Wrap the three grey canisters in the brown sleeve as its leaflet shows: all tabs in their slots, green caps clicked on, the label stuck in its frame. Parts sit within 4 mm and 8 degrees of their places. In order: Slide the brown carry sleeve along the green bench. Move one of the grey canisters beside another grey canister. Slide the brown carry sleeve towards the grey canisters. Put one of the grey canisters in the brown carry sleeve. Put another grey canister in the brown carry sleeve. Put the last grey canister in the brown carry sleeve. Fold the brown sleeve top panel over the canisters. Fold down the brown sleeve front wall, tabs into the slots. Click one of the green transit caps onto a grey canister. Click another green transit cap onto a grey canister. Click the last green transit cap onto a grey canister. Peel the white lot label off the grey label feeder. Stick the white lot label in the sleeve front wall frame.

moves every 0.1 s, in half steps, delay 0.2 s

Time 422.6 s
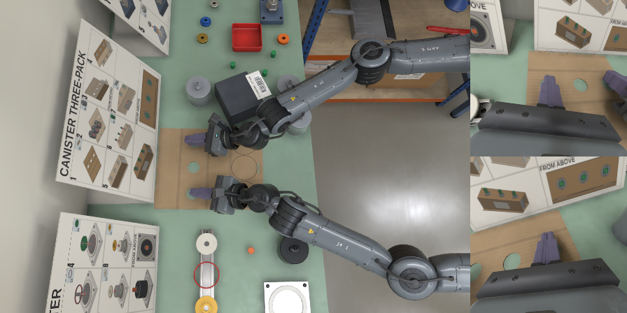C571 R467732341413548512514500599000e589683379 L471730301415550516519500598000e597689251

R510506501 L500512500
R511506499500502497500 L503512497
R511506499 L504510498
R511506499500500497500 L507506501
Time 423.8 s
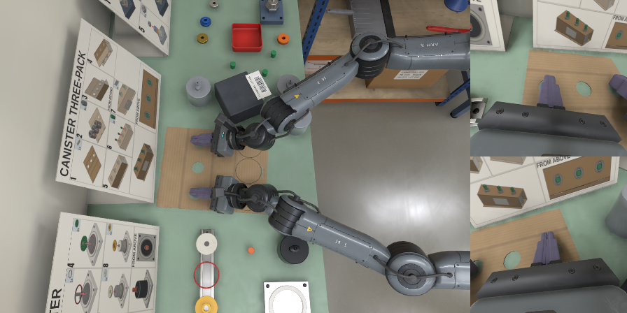C571 R471732341414549513515500599000e590683384 L472732301415549516519500598000e598691250

R515506495498502496500 L514504499
R515506498 L515504498498502496500
R515506498501502496500 L514504499
R515506498501502496500 L514504499
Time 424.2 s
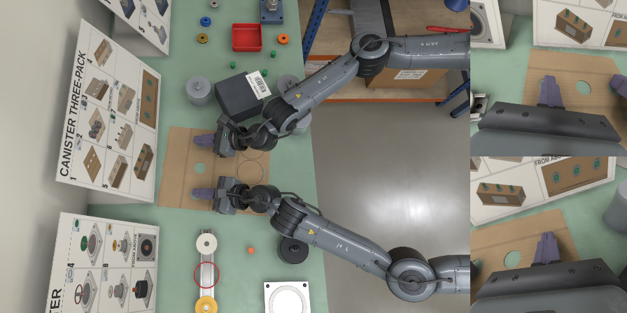C571 R473732341415551514517501599000e590683385 L474732301415550517519500598000e598692247

R515506498 L515504498500502497500
R515506498500502497500 L514504496500502497500e504510490
R515504498 L513504498
R517504496498502496500 L514504499500500497500
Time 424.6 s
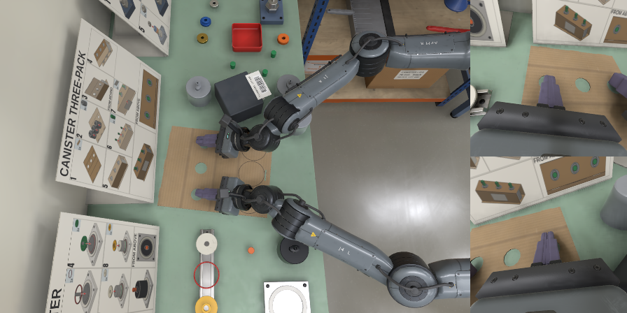C571 R475732341416552516518500598000e590684386 L477732300416552518521500598000e599692244

R517504496 L514504499498502496500
R515504498501502496500 L513504498498502496500
R515504498 L513504498
R511504496500500497500 L510504498
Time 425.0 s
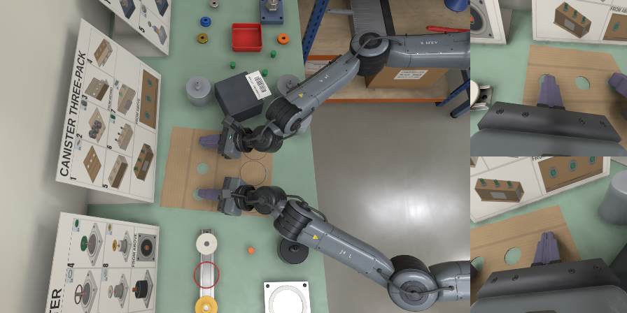C571 R478732340417553517520500598000e590684386 L479732300418554518522500598000e600694242

hold
hold
R511504499
R518504497 L503504500
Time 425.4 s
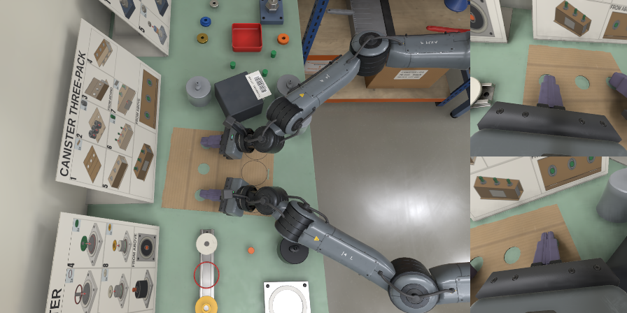C571 R479732340418554517520500598000e590684386 L480732300418554518522500598000e600694241

R521504497
R523504498
R523504498498500496500 L508504497500502497500
R523504498 L514504496500502494500
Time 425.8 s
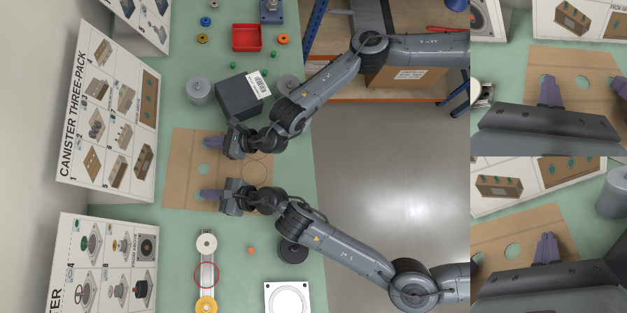C571 R482732339417554517520500598000e591685389 L480732300418554518522500598000e600694241

R525506495500502494500 L520506496
R528508495499502492500 L522506496498500496500
R532508494498500493500 L525508495498502493500
R535508493498500493500 L528508495497502492500
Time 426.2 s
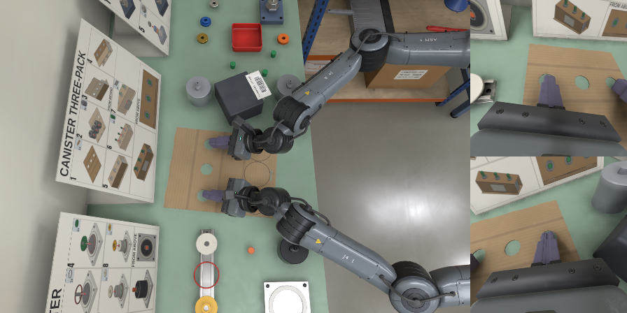C571 R486732339419556517521500598000e592686390 L482732299419556519522500597000e600694239

R537508495498500490500 L528508495498502490500
R538508496498500490500 L531508495498502490500
R539508495498502490500 L534508495497502492500
R539508495498502490500 L534508495497504492500
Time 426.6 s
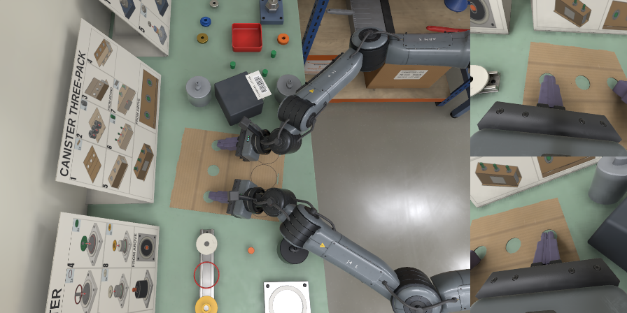C571 R492732338421560516520500598000e593688392 L487732298422560519524500597000e601695236

R541508493498500490500 L531508495498504490500
R541508493498500490500 L531508495498502490500
R539508495498502490500 L534508495498502493500
R538508493499502492500 L534508495498502493500
